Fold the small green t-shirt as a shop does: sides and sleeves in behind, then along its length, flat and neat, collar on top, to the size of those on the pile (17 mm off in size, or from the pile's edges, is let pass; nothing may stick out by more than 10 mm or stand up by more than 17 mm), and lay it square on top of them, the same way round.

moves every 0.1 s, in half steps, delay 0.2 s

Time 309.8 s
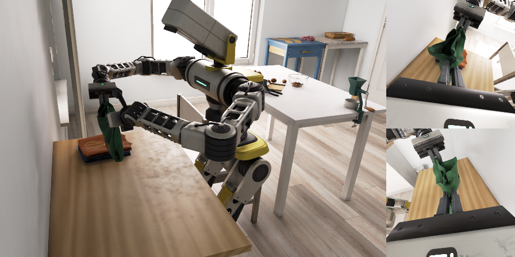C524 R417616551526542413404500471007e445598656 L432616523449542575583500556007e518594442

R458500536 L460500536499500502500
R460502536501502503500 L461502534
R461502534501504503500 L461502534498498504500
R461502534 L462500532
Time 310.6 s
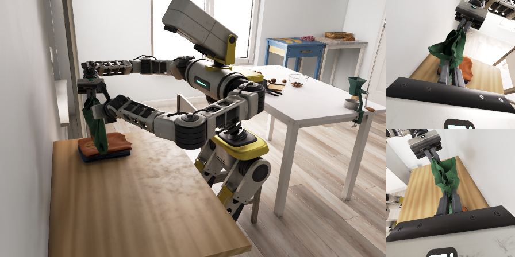C524 R399616566521542412403497476007e446598657 L414616539447542574582503558007e500593455

R465504527501502503500 L467504528497500501500
R465504527499504502500 L468502526
R468504526 L469502524498498504500
R471504525 L469506524
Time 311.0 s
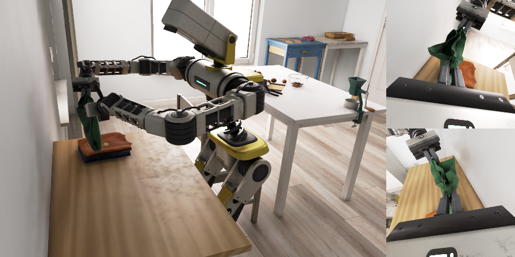C524 R391617572518542411403495478007e444599655 L406617545446543573581504558007e493594463

R472504523501502503500 L470506522
R473506522501504503500 L473504522
R473506520 L476504519499500502500
R476504519 L477506517
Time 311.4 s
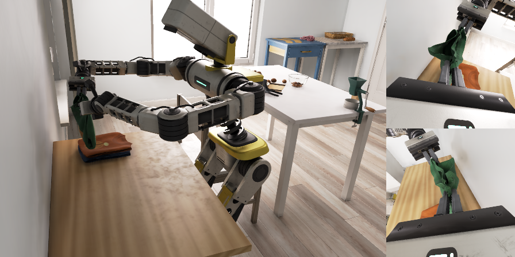C524 R385618578516542411402494479007e443600653 L400618550445542572581505559007e488595470

R477504517499502502500 L477506517
R480506516 L481504515499498502500
R488504509 L491502509
hold
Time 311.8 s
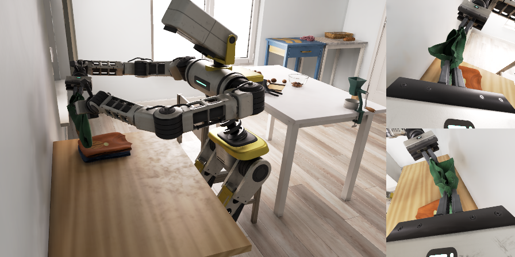C524 R379619582515542410402494481007e441600650 L395620555445542572581505559007e485597476

hold
hold
L498500499
E497498
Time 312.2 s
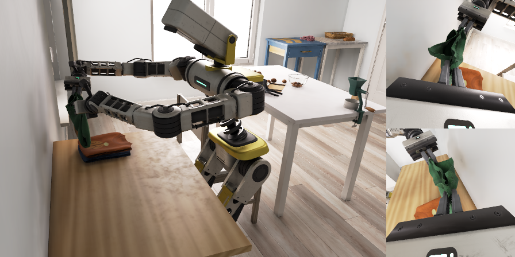C524 R378620583515542410402494481007e440600649 L394620555444542572580506559007e485597477

E479487
E448467
E416447
E397435
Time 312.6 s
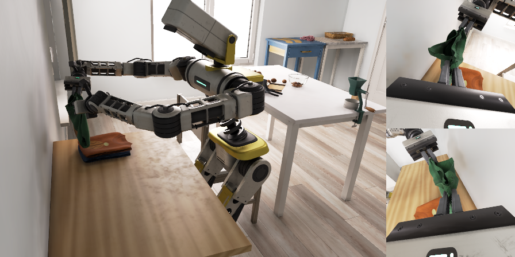C524 R378620583515542410402494481007e440600649 L394620555444542571580506559007e485597477

E399436
E421449
hold
L500500500498500500500
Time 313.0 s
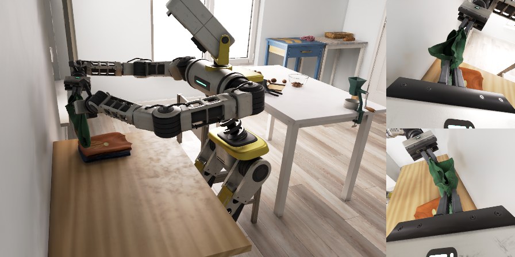C524 R378620583515542410402494481007e440600650 L394620555444542571580506559007e485597477

hold
hold
hold
hold
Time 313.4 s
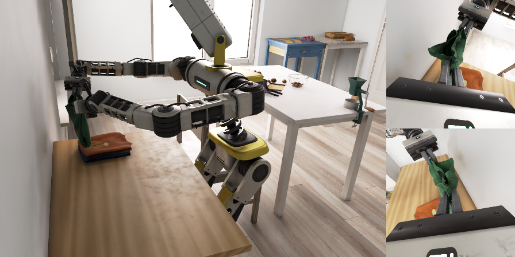C524 R378620583515542410402494481007e440600650 L394620555444543571580506559007e485596477

hold
R494502497 L500500498
R489504493 L498502496
R487506493500500502500 L496506496500500502500
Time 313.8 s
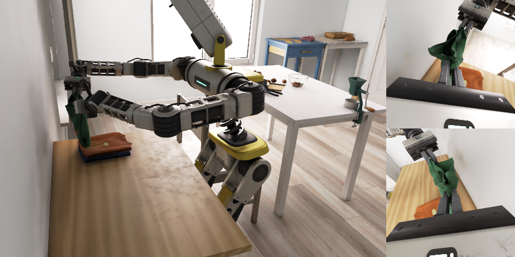C524 R378620582515542410402494481007e440601649 L394620555444543571580506559007e485596477

R487506493 L496508498498502502500
R488508495500500502500 L496508498498502502500
R490510495 L496510498
R492510497500500502500 L498512498498500502500
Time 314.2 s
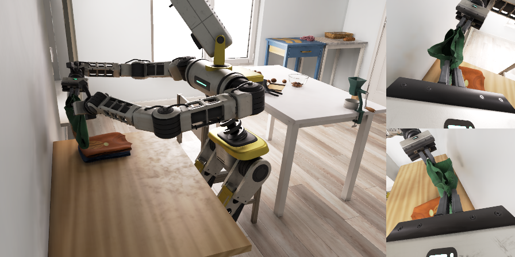C524 R375621581514542411402493481007e438601646 L393621555444542571581507559007e485598478

R494512498 L500512498
R496514498498498502500 L500514498498502502500
R498516498498498504500 L500516500498502502500
R502516502499498508500 L502518502495504506500
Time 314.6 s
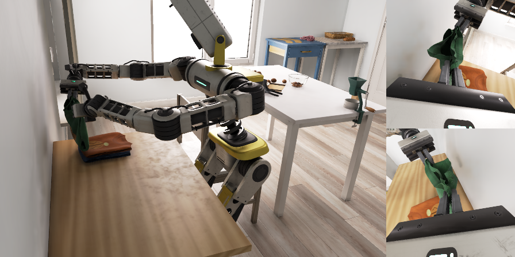C524 R374624580515542410402492480007e437602643 L392624554444542571581509558007e485600478

R506518505499494514500 L506518502491506511500
R513522509497492518500 L513522507489508513500
R523526512498490520500 L521526512487510515500
R534528519496490520500e525500538 L532528517487510517500
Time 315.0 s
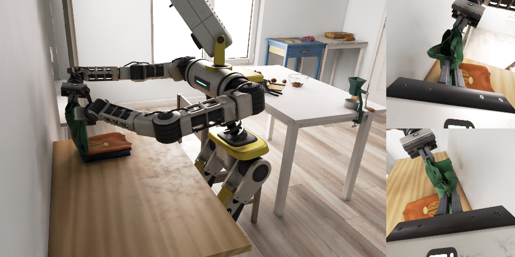C524 R375629581514542410404482476007e438604645 L393629555444542571582518554007e486603478

R538530523496490522500 L538530519487510517500
R542532527498490522500 L540532521485510517500
R544532526496490522500 L542532523485510517500
R546532526496490522500 L542532521485510517500
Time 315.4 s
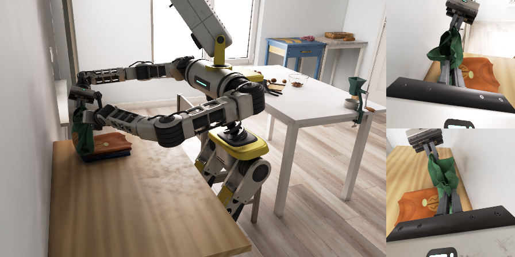C524 R383635586514542411411466470007e445604654 L401635560444542571583534545007e487604475

R542530525498490522500 L540532521487510517500
R538528521498488522500 L536530519487512517500
R534528519496488522500 L532528517486512519500e506520498
R530528518496490522500 L529528516486510519500e512540497
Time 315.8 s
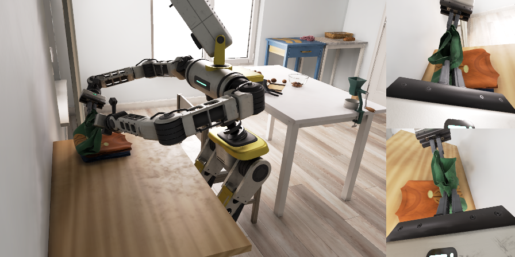C524 R393642591514542411420451464007e452602662 L410642564444542571580549534007e488601473

R530526518496490522500 L527524514486510519500e514540497
R528524518496490522500 L525524512485510517500e514538499
R527524516496490520500 L525524514487510517500
R525524514495490518500 L523522512489510517500
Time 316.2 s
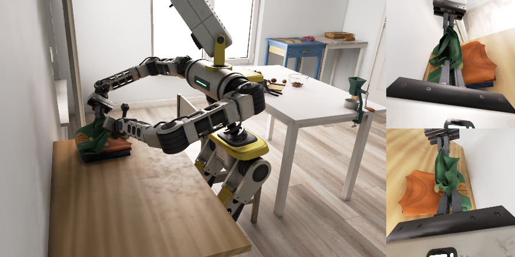C524 R399648594514542410433437461007e456599665 L416648567444542571575563522007e491610473

R523522514495490518500 L523520512489510515500
R521520512497492518500 L521520510489508515500
R519518510497492516500 L519518510491506513500
R517514511497492514500 L517516509491506511500
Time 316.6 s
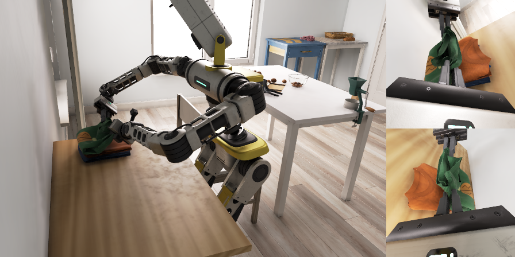C524 R405653597514541410445427459007e458597667 L421653570444541572568573512007e493617473

R515512511499494512500 L513514507493506511500
R508508505 L508508503
L504502500498502502500
hold
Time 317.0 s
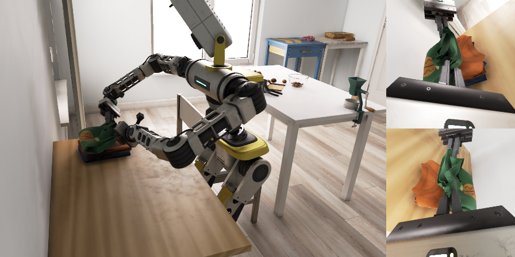C524 R408655599514541410453423457007e459596668 L424655572443540572563578506007e495621474

hold
hold
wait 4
R502504502498500502500e504512502 L502504502496502502500
R506510503e512518505 L506510502495504506500
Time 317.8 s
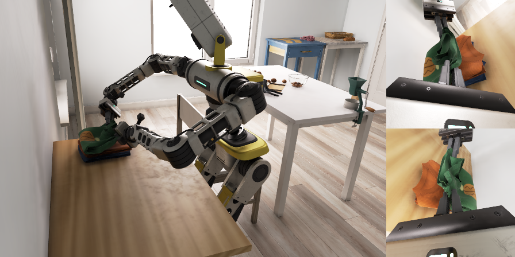C524 R408656599514541410453423457007e459596668 L424656572444540572563578505007e495621474

R509516507500500504500e519524507 L508514501491506511500
R507514507e521526506 L510516503491506513500
R509516507500500504500e516524505 L508518503489508513500
R509518507498500504500e518522505 L508518503489508513500
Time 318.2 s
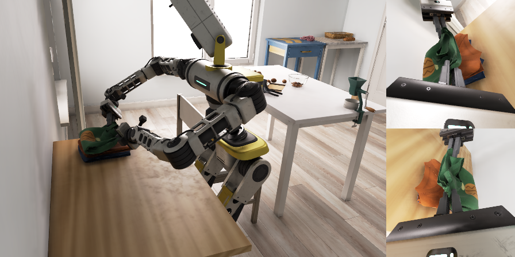C524 R409658600514541410455422458007e462601669 L425658573444540572557582499007e496622474

R509516507498502506500e516522505 L510516503489508513500
R509516507e516520503 L510518503489506513500e512522503
R507514507500500504500e512518501 L508514501491506511500e514524505
R504512506e510514501 L506512502493504509500e510516503
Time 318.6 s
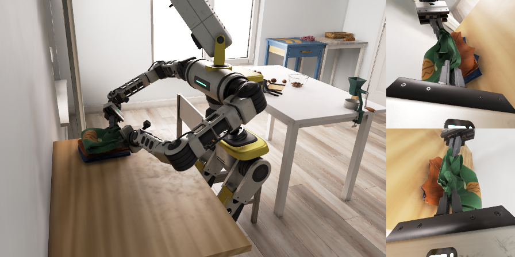C524 R412662601512540409457420459007e466606670 L427662574444541572548587489007e497625475

R502506504500500502500e506508502 Le504506500
L502502500
hold
hold
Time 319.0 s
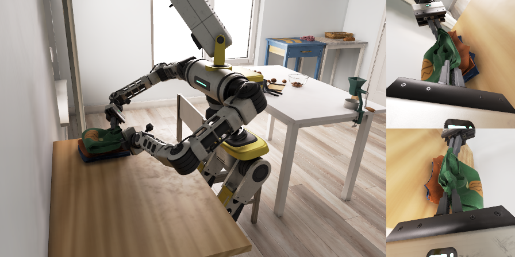C524 R412663602511540409458419459007e467608670 L428664574443541572545588485007e498627476

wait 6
R502502498 L500502502
R502504496e506512500 L498504504e502506506
R502502496e508516497 L496502504e502508506
R498500498500500500505e506512498 L496498500500502500505e502506504
R498498498e504510498 L498496500
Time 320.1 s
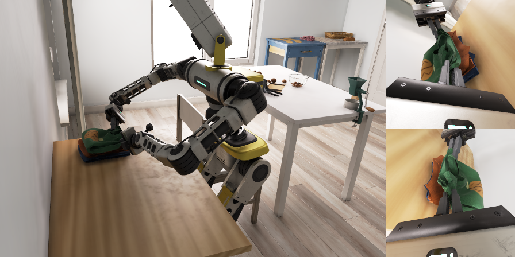C524 R412664601511540409458419459007e468610670 L428664574443541572545588485007e499628477

R494496498500500500504e504510498 L500496498500500500504
R494494500e502510498 L500494498
R492496505500500500504e504510498 L502496494500500500504
R493498511e502512496 L505496490
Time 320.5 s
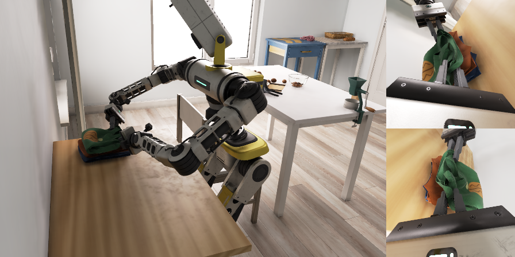C524 R412663601511540409458419459016e469612669 L427663574444541572545588485017e499629476

R491498515e504512496 L509498485
R490498519e502510496 L510498481
R488498521e500512494 L512498477
R488494523 L512494477
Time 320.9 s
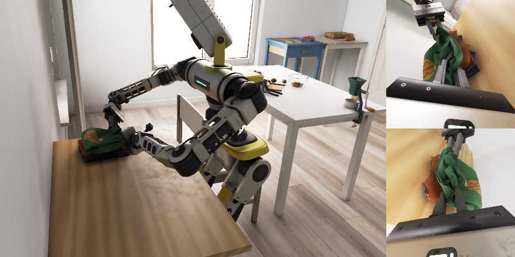C524 R410663604511541409458419459020e469615669 L429663572444541572545588485021e501628473

R488490523500500500504 L512488477500500500504
R488482519 L510482481
R489478515 L507480483e502482480
R495486508 L503486492e499486488
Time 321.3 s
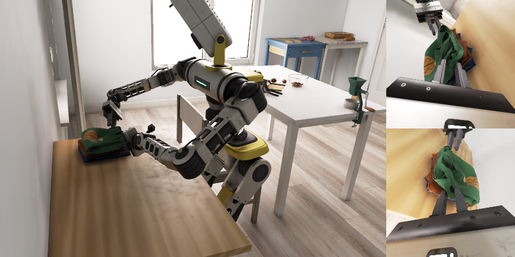C524 R407661609511540409458419459024e468615668 L431661566444541572545588485025e503626468

R498496502 Le500494496
hold
hold
hold
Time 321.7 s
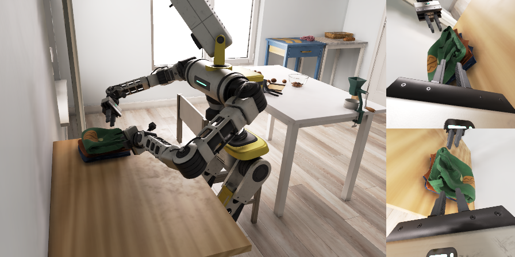C524 R406658610511540409458419459024e468613668 L432658565444541572545588485025e503624466

hold
R507496507502504504500 L510494505496496498500
R515492513503506508500e532488519 L519488509490490495500
R523490514505506510500e546500520 L525486510485486493500
R523490516505508510500e556512518 L525486512483486493500
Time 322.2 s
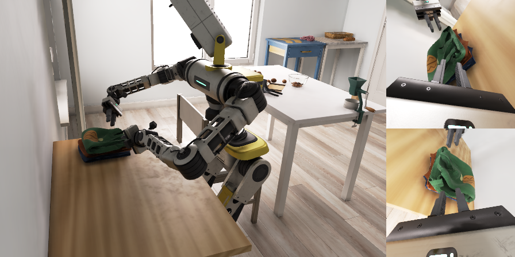C524 R408657612508542410459419459024e471612671 L434657566442545568547587483025e505627467

R525488516505510512500e561514515 L525488512481484491500
R525490514505510514500e567520509 L525488512481482490500
R523494512507512515500e566530501 L523492512481480490500
R523496508507512515500e564534495 L517494511479480492500
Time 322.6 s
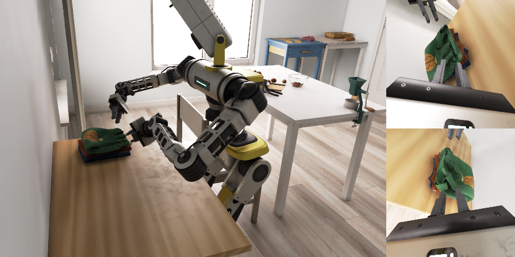C524 R413655615498546411464417458024e484615674 L440654568438557554555581478025e503631473

R522498504507508515500e554530494 L509498513484480497500e471496538
R520500498507504515500e544524492 L505500518492482505500e452456524
R517500493505502514500e537526487 L502504522495484508500e421390520
R517502489505502512500e535528483 L498506520495484508500e417362537
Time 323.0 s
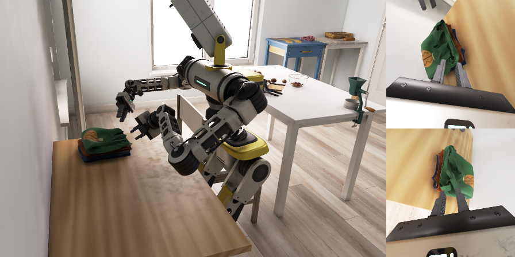C524 R418655616486550415471416455024e497621673 L442654572432563538560577478025e495627481

R517506485505502512500e533524485 L495510518497484506500e438392553
R516506481505502514500 L494510521497486506500e463438561
R516506479505500512500 L494510523497486506500e477466560
R512506481505500510500 L494510523498488506500e486484553
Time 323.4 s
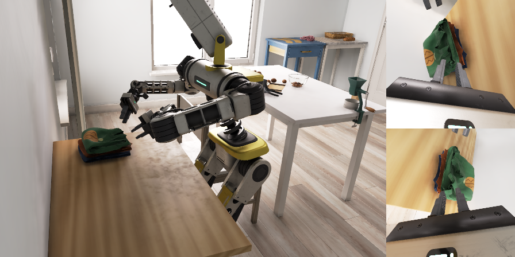C524 R422656613480552417479415452024e504626669 L441655576424559528557581482025e482604491

R507504487 L495506514498494504500e493490533
R504502496
R502502498500500500500
hold
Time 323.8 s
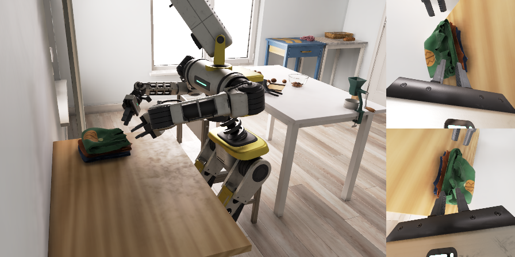C524 R423656610477553418482415450024e507627669 L440656579421557523555582484025e480602499

R500500500500500500503 L500500502500500498503
R498502498 L497504506
R498506494500496500500 L491506513500504500500
R497508488500494500500 L485508517500506500500
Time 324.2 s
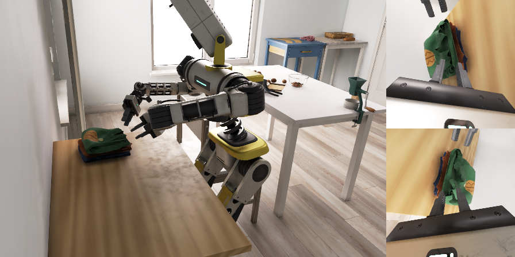C524 R424657610477553418482415450027e507627669 L440657580421558522555582484028e480602499

R497510486500492500503 L481510518500508500503
R499510484500494500500 L479510518500508500500
R496510480500494500500 L477510514500506500500
R496510478 L477510512
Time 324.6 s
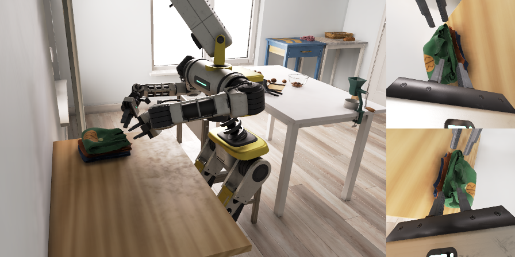C524 R423659607481553417485415449030e504628669 L436659584423558527554582481031e479602501

R494508476 L477508508
R494504476 L479506508
R494504476 L478506506
R492504477 L478504506
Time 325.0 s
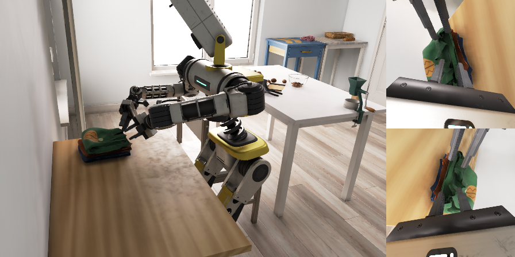C524 R422661602483553417486415449030e500629668 L431661586423558527554582480031e479603504

R494504476 L480504504
R494502480 L482502505
R495500482 L486502505
R497500488 L490500503
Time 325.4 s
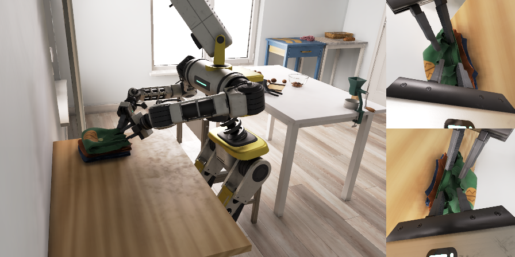C524 R420661597483553417486415449030e497629668 L427662587423558527554582480031e479604506

R500500496
hold
hold
R496498496 L496498496
R493498493 L490498495
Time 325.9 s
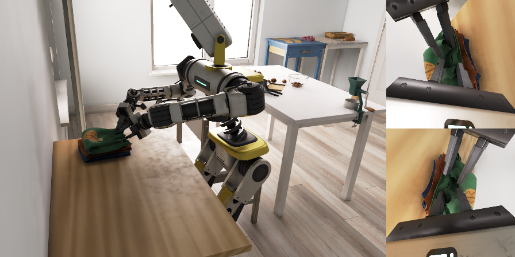C524 R420661595483553417486415449030e497629667 L425662587423558528554582480031e479604506

R491498491 L487498493
R491500491500500500492 L490498495500500500492
R496502496 L494502495
R500504502500500500492 L500506496500500500486
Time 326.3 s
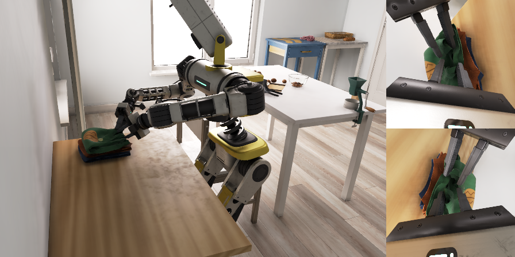C524 R419661593483553417486415449030e494630667 L423661586423558527554582480031e479603505

R500506506 L504506498
R500504506500500500492 L506504498500500500492
R500504504 L504504498500500500492
R502504504500500500504 L504504498500500500505
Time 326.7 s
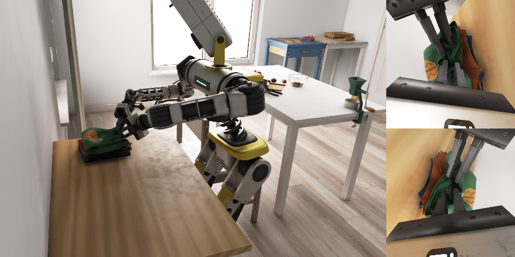C524 R418662594483553417486415449005e495630667 L423662586423558528554582480005e479604505

hold
L502502500500500500497
R500500500500500500495
hold
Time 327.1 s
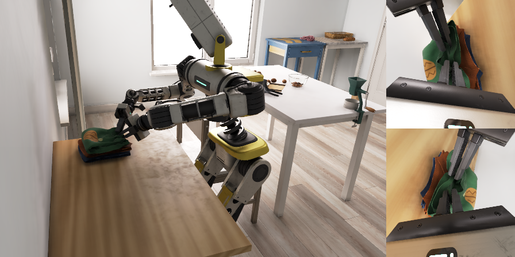C524 R419663595483553417486415449008e495630667 L424663585423558528554582480009e480604504

hold
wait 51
R502500502 L504500502
R506500505 L510502501
R509498507 L516502503
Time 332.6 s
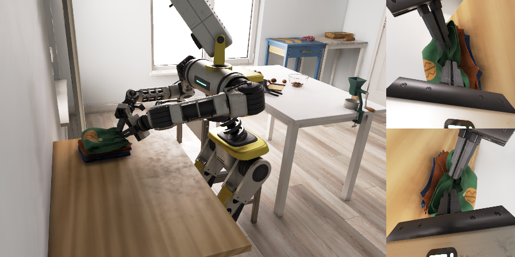C524 R419663595483553417486415449004e495630667 L424663585423558527554582480003e480604504

R509498507 L516500503
R507498507 L516500503
R507496509 L516500501
R505492510 L514498501
